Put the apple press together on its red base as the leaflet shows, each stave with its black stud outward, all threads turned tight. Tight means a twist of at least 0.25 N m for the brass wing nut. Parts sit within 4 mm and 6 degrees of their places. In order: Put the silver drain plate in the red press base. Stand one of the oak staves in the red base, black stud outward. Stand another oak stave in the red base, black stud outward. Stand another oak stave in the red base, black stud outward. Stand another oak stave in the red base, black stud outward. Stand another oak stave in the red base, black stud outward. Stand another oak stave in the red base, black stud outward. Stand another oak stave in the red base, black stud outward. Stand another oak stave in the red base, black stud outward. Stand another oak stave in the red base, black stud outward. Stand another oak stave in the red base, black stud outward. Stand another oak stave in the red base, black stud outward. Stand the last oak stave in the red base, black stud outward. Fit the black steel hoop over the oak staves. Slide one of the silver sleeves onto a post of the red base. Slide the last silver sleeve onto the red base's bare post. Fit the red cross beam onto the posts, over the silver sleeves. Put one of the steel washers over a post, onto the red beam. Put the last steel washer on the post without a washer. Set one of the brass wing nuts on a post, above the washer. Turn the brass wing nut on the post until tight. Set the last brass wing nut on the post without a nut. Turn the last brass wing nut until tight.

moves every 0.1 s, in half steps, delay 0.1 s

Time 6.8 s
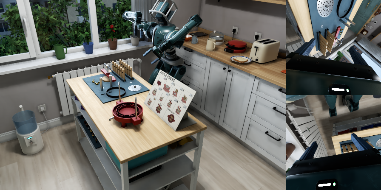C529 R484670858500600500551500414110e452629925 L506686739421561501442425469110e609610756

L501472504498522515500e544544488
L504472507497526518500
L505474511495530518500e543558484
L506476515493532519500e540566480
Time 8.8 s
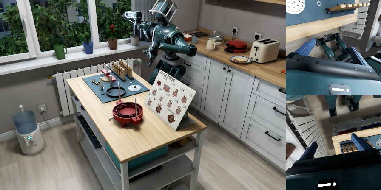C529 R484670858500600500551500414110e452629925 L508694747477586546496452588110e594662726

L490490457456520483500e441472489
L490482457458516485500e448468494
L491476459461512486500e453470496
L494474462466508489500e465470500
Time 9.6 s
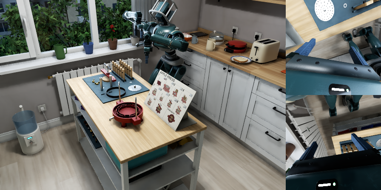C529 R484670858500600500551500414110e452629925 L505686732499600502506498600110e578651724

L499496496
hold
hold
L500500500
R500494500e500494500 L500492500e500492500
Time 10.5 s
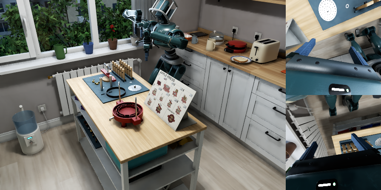C529 R484663858500600500551500414110e452623925 L505680732500600500507500600110e577645725

hold
R500500500
hold
hold
hold
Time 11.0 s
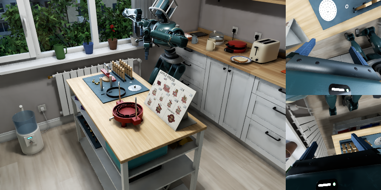C529 R484663858500600500551500414110e452622925 L505679732500600500507500600110e577644725

B500501498
hold
hold
hold
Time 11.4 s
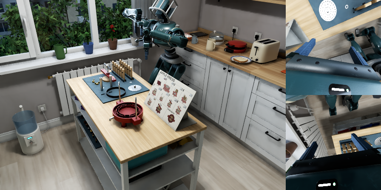C529 R485662858500600500551500414110e453622925 L505679732500600500507500600110e577644724

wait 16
B500501500
B500505499
B501512498
B501519496
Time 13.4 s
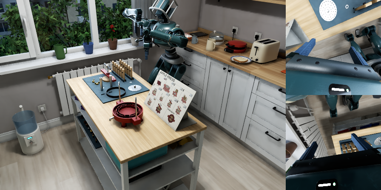C529 R485663857500600500551500414110e454622923 L505678730500600500508500600110e577644722

B501525495
B502530494
B502533494
B502534493
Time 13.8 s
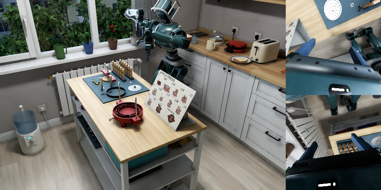C529 R491662847500600500549500413110e460622914 L509679720500600500509500600110e580644711

B502534493
B502534493
B502532494
B502529495
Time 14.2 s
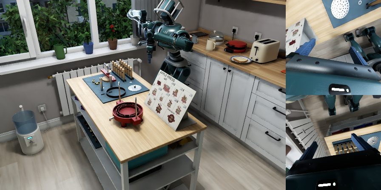C529 R497662835500600500547500412110e468622903 L513679708500600500511500599110e584644698

B502523496
B501518496
B500511497
B500505498
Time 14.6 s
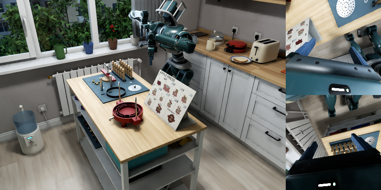C529 R501662828500600500546500411110e472622897 L514679701500600500512500599110e586644690

B500504494
B500509485
B499516473
B499522462
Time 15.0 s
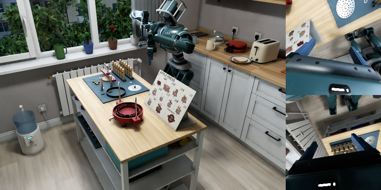C529 R502663829500600500543500410110e477622898 L511679701500600500517500599110e582644687

B499527453
B499532446
B499535441
B499535440
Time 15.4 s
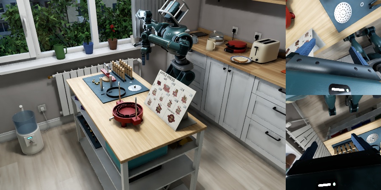C529 R510662828500600500528500404110e495622900 L499679700500600500532500595110e566644675

B499534440
B499533443
B499531447
B499527454
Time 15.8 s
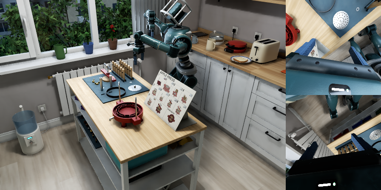C529 R518662826500600500512500401110e516622900 L485679702500600500547500588110e548644666

B499521463
B500515474
B500508485
B499504492
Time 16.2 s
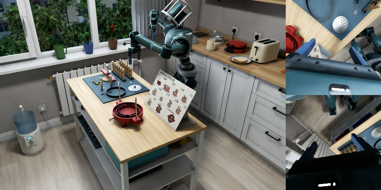C529 R522662824500600500503500400110e526622898 L479679703500600500554500584110e538644662

B496506488
B493512475
B489520460
B486527447
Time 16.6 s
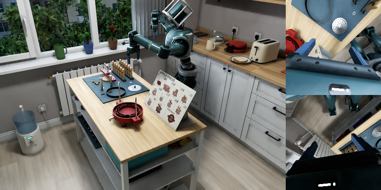C529 R527663824500600500496500400110e536622897 L476679707500600500560500580110e532644661

B484532438
B484535432
B483536430
B483535431
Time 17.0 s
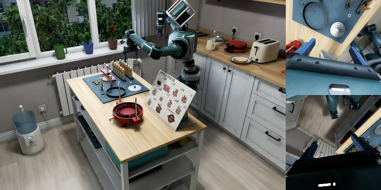C529 R542663820500600500477500403110e565622890 L469679715500600500574500567110e515644660

B484532437
B487527445
B489522456
B492515469
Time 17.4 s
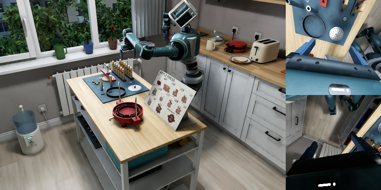C529 R553662814500600500461500408110e588622880 L464679723500600500584500554110e501644661

B496508484
hold
hold
hold
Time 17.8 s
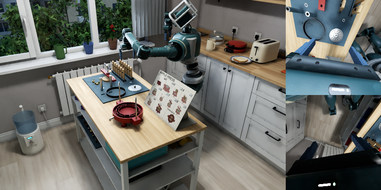C529 R555663813500600500459500409110e592622878 L463679724500600500586500551110e498644661

hold
hold
hold
L504514499500500500495
L508530498500500500483
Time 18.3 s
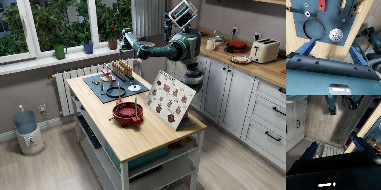C529 R555662813500600500459500409110e592622878 L463679724500600500586500551110e498644661

L513552494
L519572493500500500484
L521582492
L521586492502500499484
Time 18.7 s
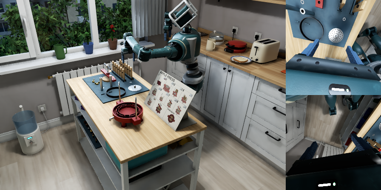C529 R555662813500600500459500409110e592622878 L466691723500600500586500551081e501649657

L521586492
L523586492500500500483
L523584492
L523586492500500500483
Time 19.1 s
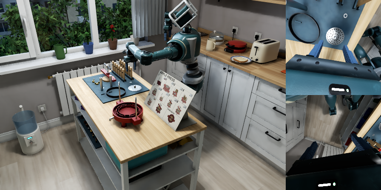C529 R555662813500600500459500409110e592622878 L471710721500600500586500551056e503655653

L523586492e507516490
L521582492502500499488e507514494
L517570493e503512497
L515560494
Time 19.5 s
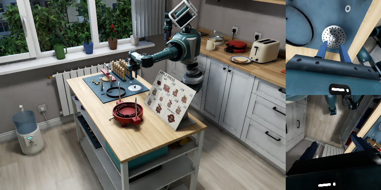C529 R555663813500600500459500409110e592622878 L475728719500600500586500551035e505658652

L512540497
L508526498
hold
L500504500500500500497
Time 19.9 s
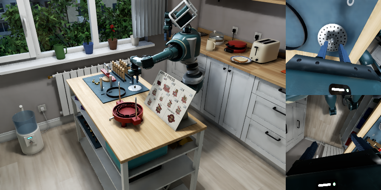C529 R555662813500600500459500409110e592622878 L477736718500600500586500551035e505659652

L500500500
hold
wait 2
L497510497
L496522493498500499500
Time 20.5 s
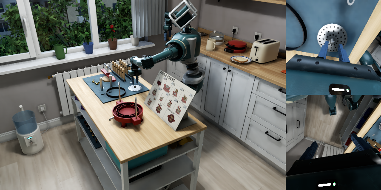C529 R555662813500600500459500409110e592622878 L477736718500600500586500551032e505660652

L496534495
L498540499
L500536500
L500524500
